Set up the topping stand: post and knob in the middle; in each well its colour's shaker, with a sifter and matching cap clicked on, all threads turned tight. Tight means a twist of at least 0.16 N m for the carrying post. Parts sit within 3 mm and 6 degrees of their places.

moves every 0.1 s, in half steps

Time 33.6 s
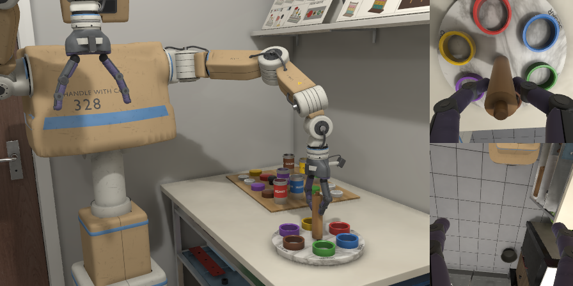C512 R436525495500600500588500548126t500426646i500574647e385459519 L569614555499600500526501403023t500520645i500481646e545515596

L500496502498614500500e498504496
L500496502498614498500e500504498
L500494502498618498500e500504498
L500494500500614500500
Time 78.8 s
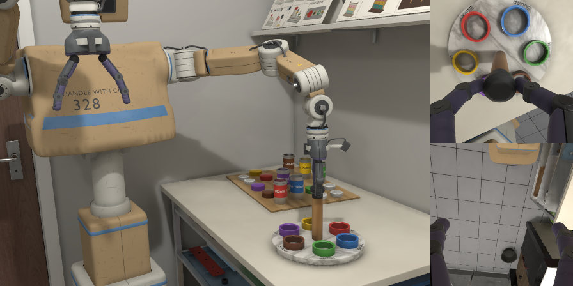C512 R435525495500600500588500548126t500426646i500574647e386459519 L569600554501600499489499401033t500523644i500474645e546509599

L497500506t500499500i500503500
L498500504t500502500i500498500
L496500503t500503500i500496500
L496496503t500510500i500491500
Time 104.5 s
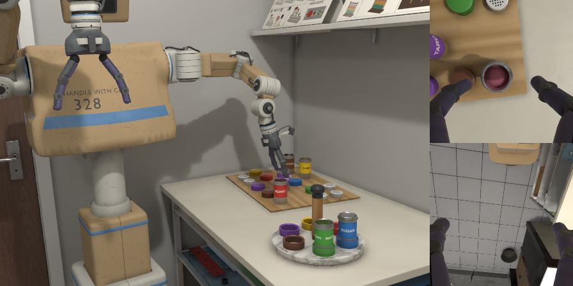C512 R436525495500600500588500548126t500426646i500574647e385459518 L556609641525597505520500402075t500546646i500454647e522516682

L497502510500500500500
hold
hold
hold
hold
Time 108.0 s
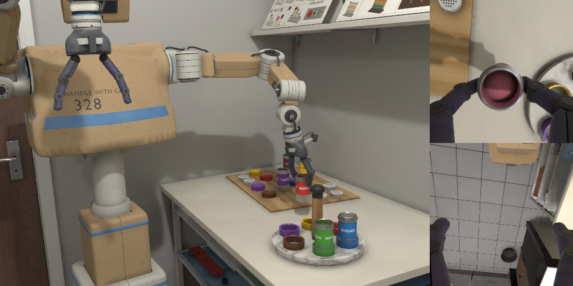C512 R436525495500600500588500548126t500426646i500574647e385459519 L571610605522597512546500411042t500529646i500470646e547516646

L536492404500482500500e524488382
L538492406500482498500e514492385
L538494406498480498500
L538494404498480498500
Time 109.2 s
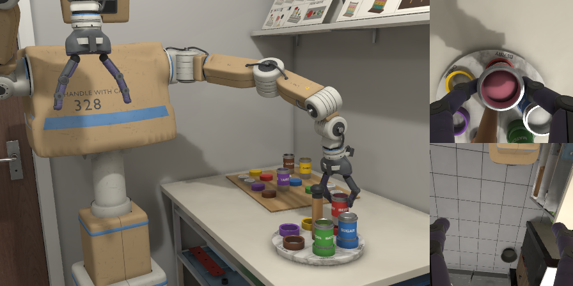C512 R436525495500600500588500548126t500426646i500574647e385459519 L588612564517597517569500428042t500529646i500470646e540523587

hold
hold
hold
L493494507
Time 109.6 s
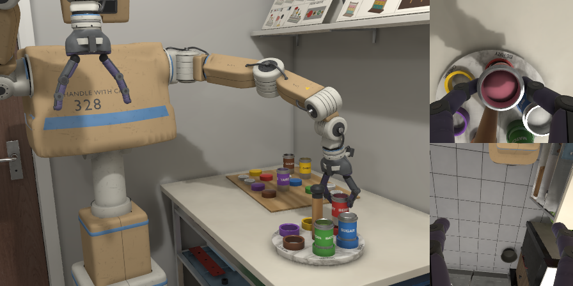C512 R436525495500600500588500548126t500426646i500574647e385459519 L588612564518597517569500428042t500529646i500470646e540523587

L491494509
hold
L494494503
hold
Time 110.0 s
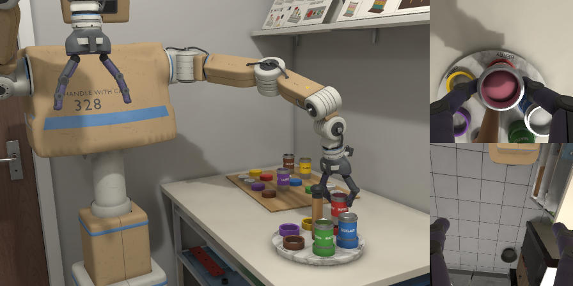C512 R436525495500600500588500548126t500426646i500574647e385459519 L588612564518597517569500428042t500529646i500470646e541522588

hold
hold
L495500505
L495506505
L494508503
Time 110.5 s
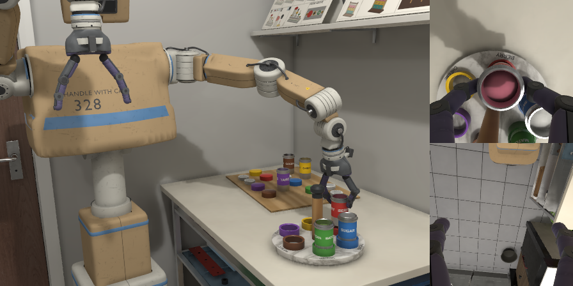C512 R436525495500600500588500548126t500426646i500574647e385459519 L588614565518597517569500428042t500529646i500470646e541523588

L494506501
L494504501
L496506503
L495506505
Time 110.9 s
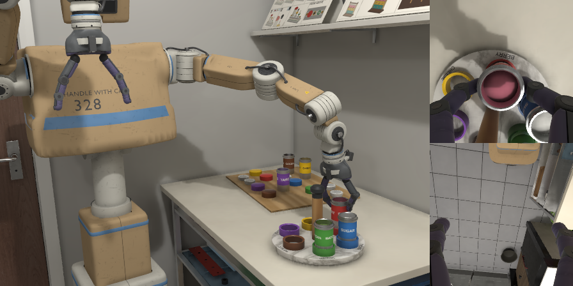C512 R436525495500600500588500548126t500426646i500574647e385459519 L588616564518597517569500428042t500529646i500470646e540525586

L493506505
L494506503
L494506503
L494506503
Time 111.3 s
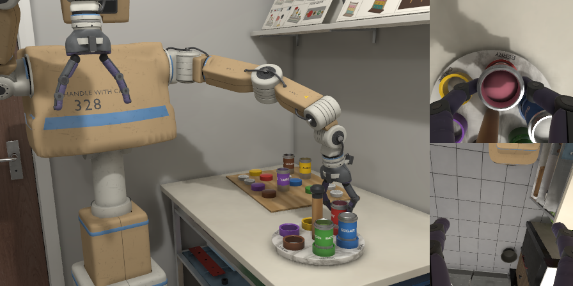C512 R436525495500600500588500548126t500426646i500574647e385459519 L588619564518597517569500428042t500529646i500470646e538527585

L494504503
L494500503
hold
hold
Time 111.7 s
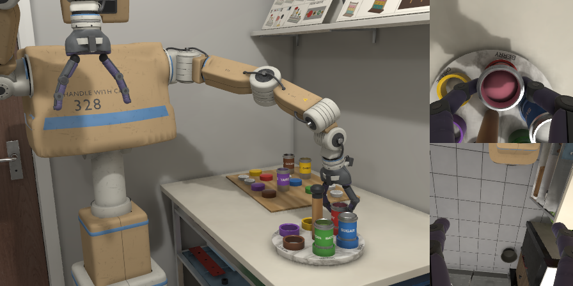C512 R436525495500600500588500548126t500426646i500574647e385459519 L588620564518597517569500428042t500528646i500470646e538529584

Lt500493499i500510498
L494494503t500500501i500501500
L494492503t500502500i500498500
L493488505t500504500i500496500
L493470505t500511499i500490500
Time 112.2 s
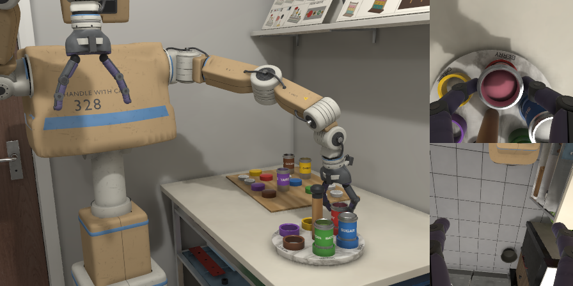C512 R436525495500600500588500548126t500426646i500574647e385459519 L588619564518597517569500428048t500532646i500467647e538528585

L493450509t500516500i500484500
L492444531t500512500i500488500
L491450557500500498500i500494500
L490464583502500496500
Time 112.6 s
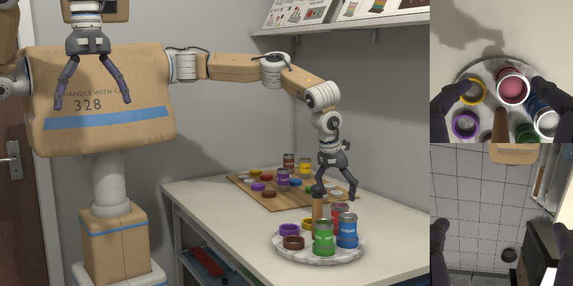C512 R436525495500600500588500548126t500426646i500574647e385459519 L587608573520597517569499428074t500545646i500455647e546518598

L488480599506500497500
L487488603506500497500
L487492603507502495500
L487496603507502495500
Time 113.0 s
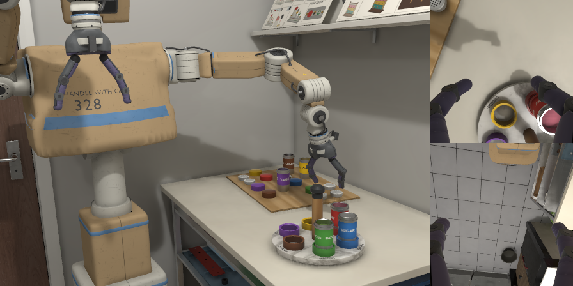C512 R436525495500600500588500548126t500426646i500574647e385459519 L586606592523595521568499427075t500546646i500455647e551515620

L489498605507500495500
L490496601507500495500
L490496601507500495500
L491496604507500495500
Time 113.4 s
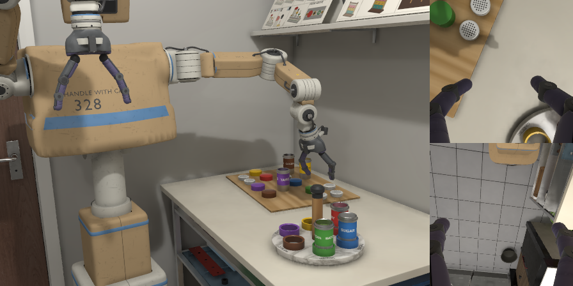C512 R436525495500600500588500548126t500426646i500574647e385459519 L584606618528593525568500427075t500546646i500455647e549515640

L492496602507500495500
L490498601507500495500
L489498603507500493500
L489498603505502493500
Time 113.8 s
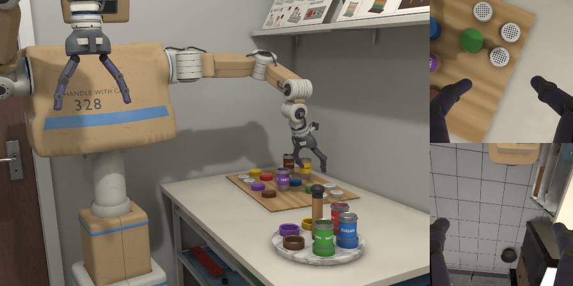C512 R436525495500600500588500548126t500426646i500574647e385459519 L583607640532590529568500426075t500546646i500455647e542516658

L489496603505502495500
L489496603507500495500e449504570
L492496600507500493500
L490498601505500493500
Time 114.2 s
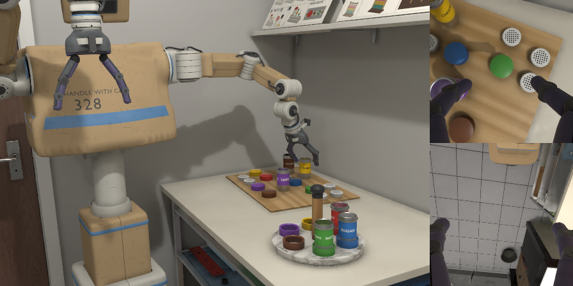C512 R436525495500600500588500548126t500426646i500574647e385459519 L582606663536587533567500426075t500546646i500455647e531517674

L489496603505502493500
L489496603507502493500e440494547
L491496604507500493500e445496542
L492496602505500493500e445496538
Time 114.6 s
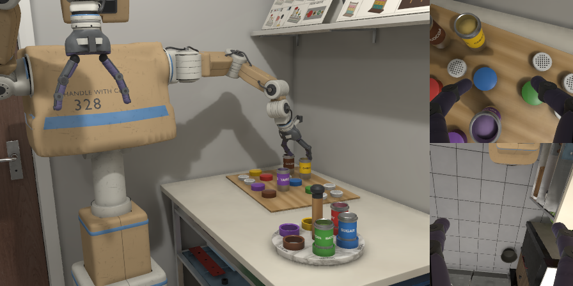C512 R436525495500600500588500548126t500426646i500574647e385459519 L581606686540584537567500426075t500546646i500455647e517515685

L489496603505502493500
L490498601505502493500
L490496601505502491500
L490496601505502491500e464502518
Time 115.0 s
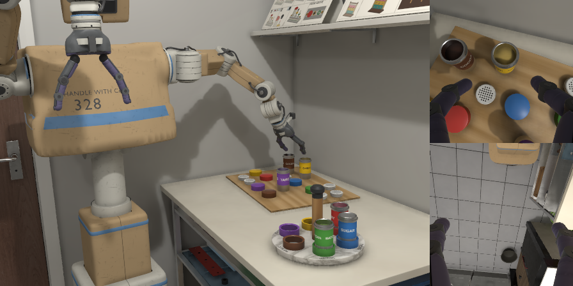C512 R436525495500600500588500548126t500426646i500574647e386459519 L579606708545580540566500425075t500546646i500455647e507513691

L492498600505500493500e472512513
L492502602505500493500e479516506
L490506600507502493500e485524504
L490512579505502495500
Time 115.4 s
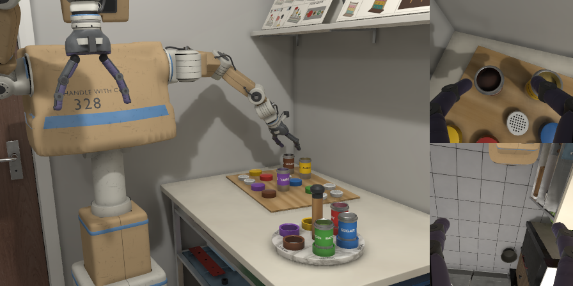C512 R436525495500600500588500548126t500426646i500574647e386459518 L578608730549576543566500425075t500546646i500455647e502516693

L493516556502500496500
L497510528
hold
L496498500
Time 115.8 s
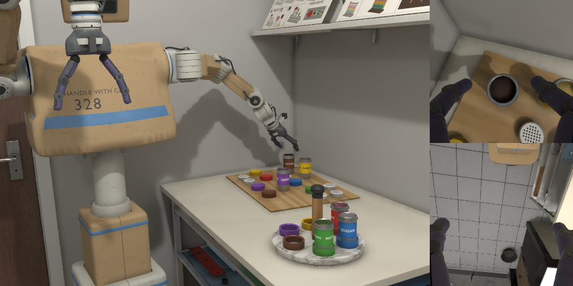C512 R436525495500600500588500548126t500426646i500574647e386459518 L578610735549575543566500425075t500546646i500455647e502519692

hold
L496500500t500495500i500505500
L498516498
L498536498t500495500i500505500
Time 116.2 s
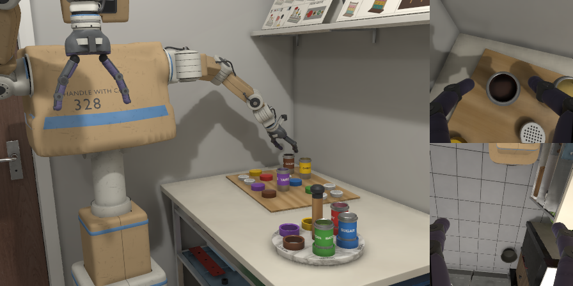C512 R435525495500600500588500548126t500426646i500574647e386459518 L578613735549575543566500425067t500541646i500458647e503521692

L500544498t500495500i500505500
L498542500t500495500i500505500
L496532500t500495500i500505500
L496520500t500495500i500505500
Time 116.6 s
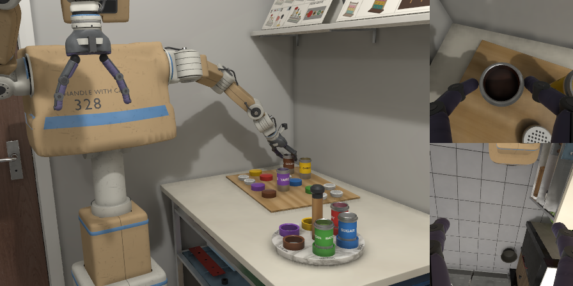C512 R436525495500600500588500548126t500426646i500574647e386459518 L578622735549575543566500425056t500536646i500463647e505529690

L498510500t500495500i500505500
Lt500495500i500505500
Lt500495500i500505500
Lt500495500i500505500
Lt500501500i500505500
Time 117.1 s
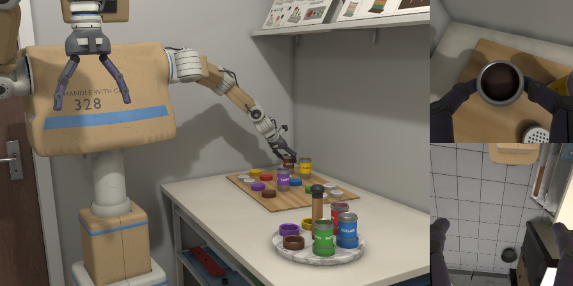C512 R436525495500600500588500548126t500426646i500574647e386459518 L578623735549575543566500425045t500530646i500469647e505531689

Lt500496499i500507498
Lt500490497i500514496
Lt500485496i500519494
hold
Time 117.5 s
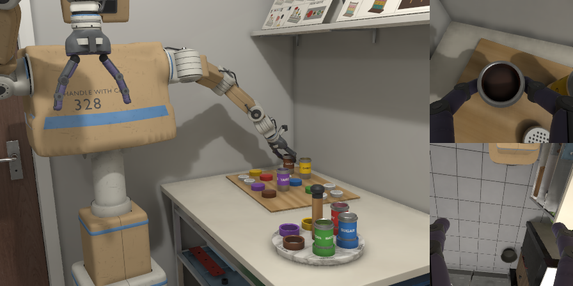C512 R436525495500600500588500548126t500426646i500574647e386459518 L578623735549575543566500425042t500529646i500471646e505531689

Lt500485497i500519495
hold
L498496498
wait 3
L498476500
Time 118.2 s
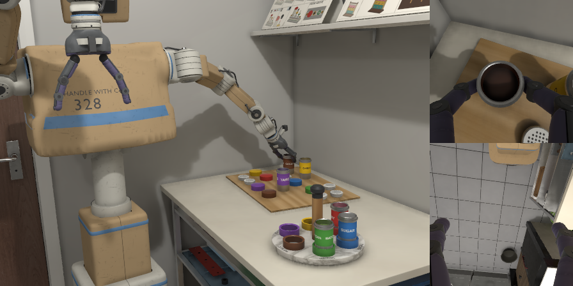C512 R436525495500600500588500548126t500426646i500574647e386459518 L578623735549575543566500425042t500529646i500470646e505531689

L498452500500504498500
L494424499500510500500e477440519
L494400497500514500500
L502392486500518500500
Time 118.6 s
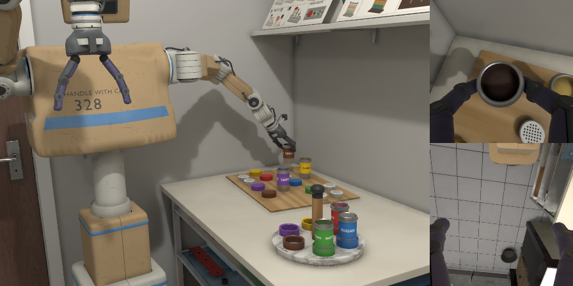C512 R436525495500600500588500548126t500426646i500574647e386460519 L578608734552575541561500421042t500529646i500470646e501517693

L508402469498518500500
L517432442498518500500
L524462416500520500500
L520486404500518498500e519472490
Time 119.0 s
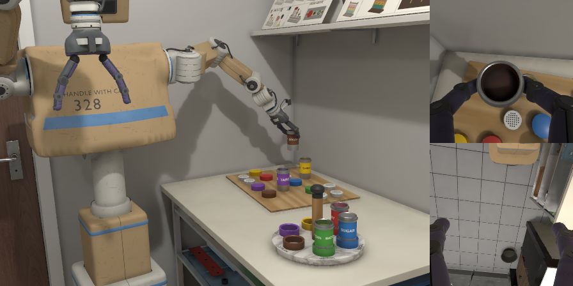C512 R435525495500600500588500548126t500426646i500574647e386460519 L582594722557575533549500413042t500529646i500470646e500503693

L508500398498518498500
L494506397498518500500
L489506396500518500500
L484506397500518500500e526486487
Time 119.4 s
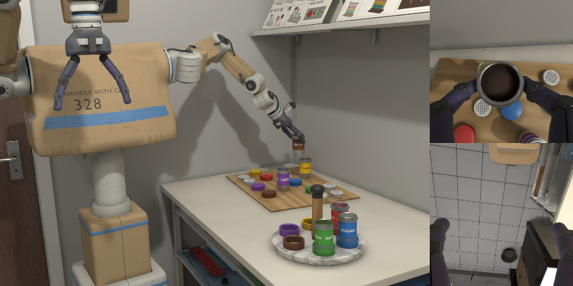C512 R436525495500600500588500548126t500426646i500574647e386459518 L583595702561575526539500408042t500529646i500470646e503499691

L480506399498520500500e528486485
L478506401498518500500e517496492
L476506400500518500500e515510496
L476506398500518500500
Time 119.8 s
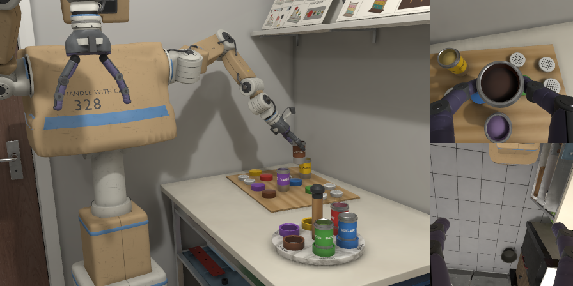C512 R436525495500600500588500548126t500426646i500574647e386460519 L578597676564575516524500403042t500529646i500470646e507498689

L476506398498518500500
L476506400498518500500
L474508396500520500500e538524485
L474506396500520500500e543530479
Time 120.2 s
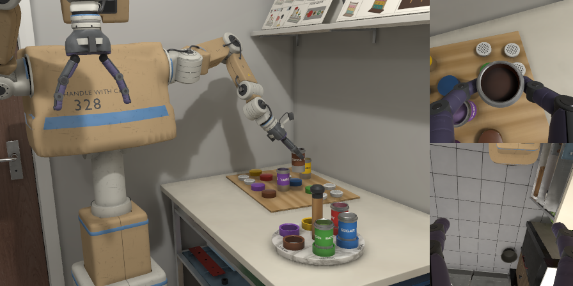C512 R436525495500600500588500548126t500426646i500574647e386460519 L574599654566575507511500401042t500529646i500470646e514502686

L474506398500518500500e550530474
L474506398498518500500e554532466
L474506398498518500500e564530455
L476508400500518500500e568530442
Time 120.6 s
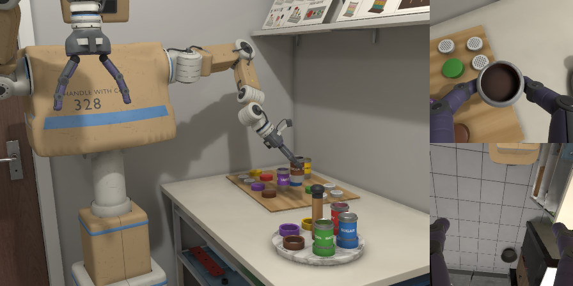C512 R436525495500600500588500548126t500426646i500574647e386459518 L569601631566575498497500400042t500529646i500470646e526508679

L476506400500518502500e571532430
L474508400500518502500e576538408
L475508406500518500500e577542378
Re504500502 L476508402500518500500e577548344
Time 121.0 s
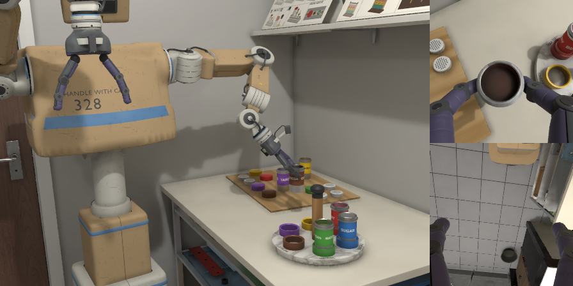C512 R436525495500600500588500548126t500426646i500574647e386460519 L564603609565575489483500401042t500529646i500470646e541515660

L472510398500516502500e562550324
L486496385500518496500e545528310
L485502395502516496500e518510339
L480506401502516498500e501500375
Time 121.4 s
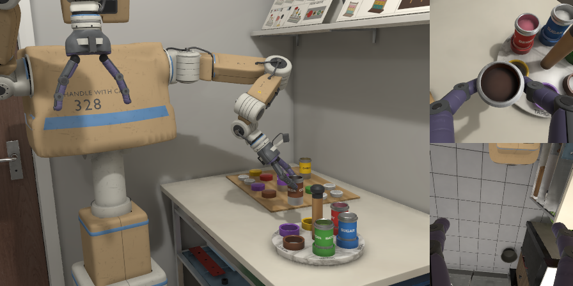C512 R436525495500600500588500548126t500426646i500574647e385459519 L559605586562575479470499405042t500529646i500470646e550522625

L478506403502516498500e494504405
L476506402502518500500e489506424
Re508504501 L472506400500518500500e486506434
L474508400500518500500
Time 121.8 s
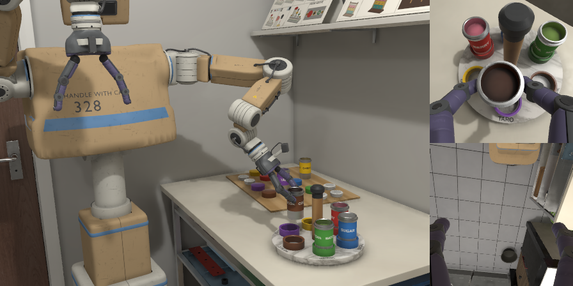C512 R436525495500600500588500548126t500426646i500574647e386460519 L555608566560575473459500409042t500529646i500470646e548523606

L474512402500518500500
L477518423498514500500
L484518446498510500500
L491510473
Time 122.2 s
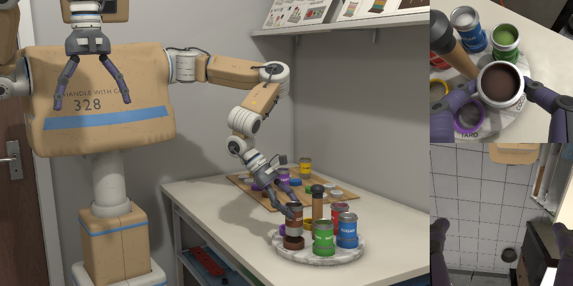C512 R436525495500600500588500548126t500426646i500574647e385459519 L550612545557575467449500414042t500529646i500470646e545526597

hold
L496496502
hold
hold
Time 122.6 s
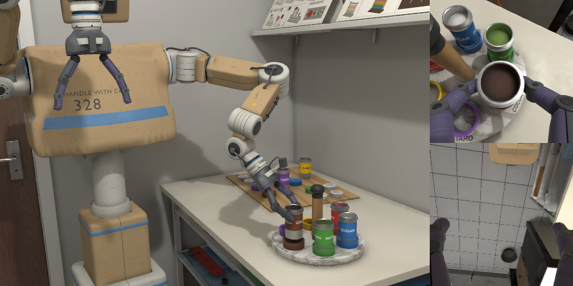C512 R436525495500600500588500548126t500426646i500574647e385459519 L550613544557575466448500414042t500529646i500470646e544526597

L496500503
L496504503
L498506504
L496506502
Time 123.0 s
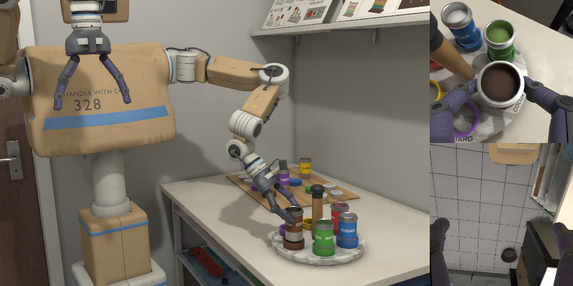C512 R436525495500600500588500548126t500426646i500574647e385459519 L550615545557575466448500414042t500529646i500470646e544527597

L496508502
L496508502
L496506502
L498506502
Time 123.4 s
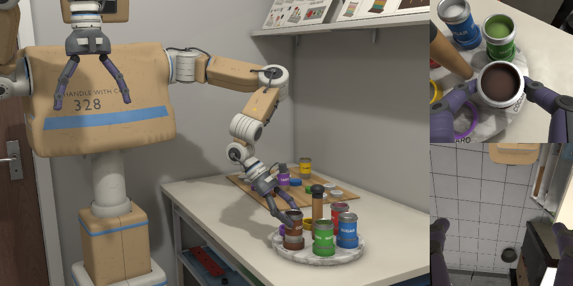C512 R436525495500600500588500548126t500426646i500574647e385459519 L550617545557575466448500414042t500529646i500470646e544528597

L498506502
L496508502
L496508502
L496506502
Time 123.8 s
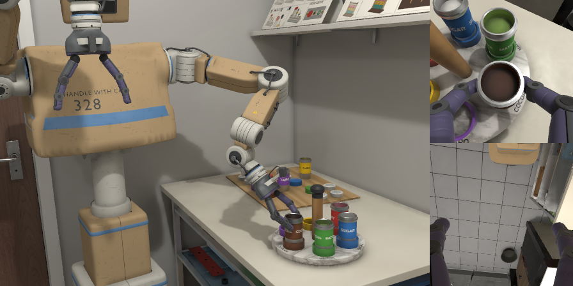C512 R436525495500600500588500548126t500426646i500574647e385459519 L550620545557575466448500414042t500529646i500470646e544529597

L498502502
L498498502
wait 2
Lt500491497i500513497
Lt500498500i500503500
L496494500t500502500i500498500
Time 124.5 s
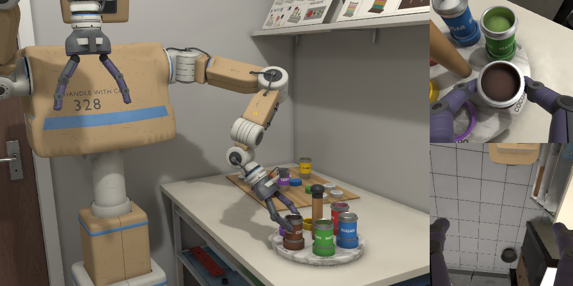C512 R436525495500600500588500548126t500426646i500574647e385459519 L550620545557575466448500414044t500530646i500470647e544530597

L496488500t500503500i500496500
L498470500t500507500i500494500
L499452506t500516500i500483500
L503448529i500487500
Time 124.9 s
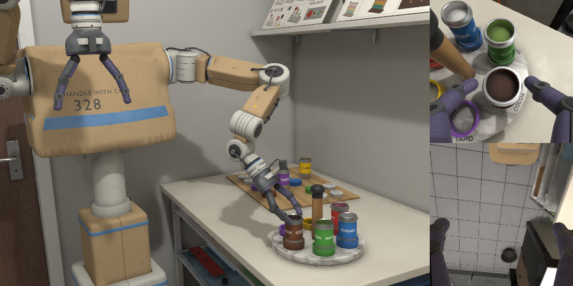C512 R436525495500600500588500548126t500426646i500574647e385459519 L550615545556575466448500415058t500537646i500463647e545527598

L510452554500496500500t500509500
L517466579500488500500i500498500
L521478595502480500500
L522488601502476502500e511486546
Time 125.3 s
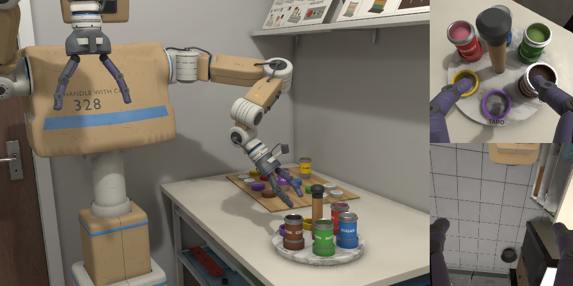C512 R436525495500600500588500548126t500426646i500574647e385459519 L555607564558576471457499410076t500546646i500454647e549523609

L522494601502476502500e509478545
L522496601502476500500
L524496604502476500500
L524498604502476502500
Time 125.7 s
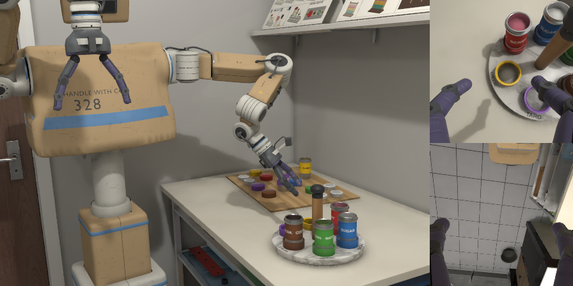C512 R436525495500600500588500548126t500426646i500574647e385459519 L560607586561577482473499404076t500546646i500454647e551520623

L522498603502476502500
L522496603502476502500
L522496601502476502500
L522496599500478502500
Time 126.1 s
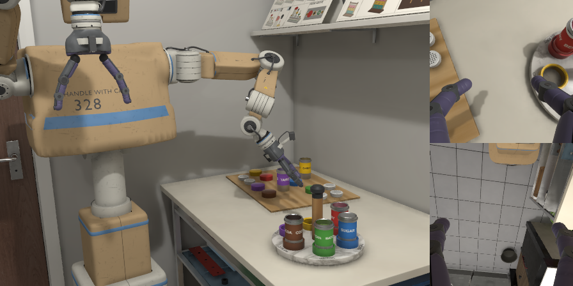C512 R436525495500600500588500548126t500426646i500574647e385459519 L566607609562578494491500400076t500546646i500454647e546518648

L522496603500478502500
L520494599500478500500
L522494599500478500500
L524494600500478502500e436488575
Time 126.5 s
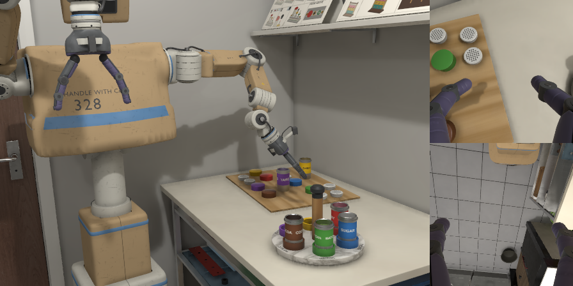C512 R436525495500600500588500548126t500426646i500574647e385459519 L572607631561579505508500400076t500546646i500454647e533515672

L522494599498478502500
L522496601498478502500
L524496604500478502500
L522496599500478502500e463490526
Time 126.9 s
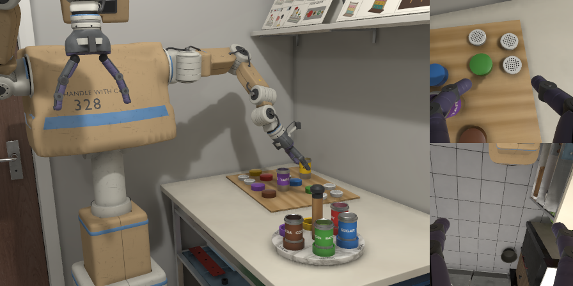C512 R436525495500600500588500548126t500426646i500574647e386459519 L576607651558580514523500403076t500546646i500454647e521511683

L522496599500476500500e467498522
L522494601500476500500e476496517
L522494601500478502500e480496512
L522496601500478502500
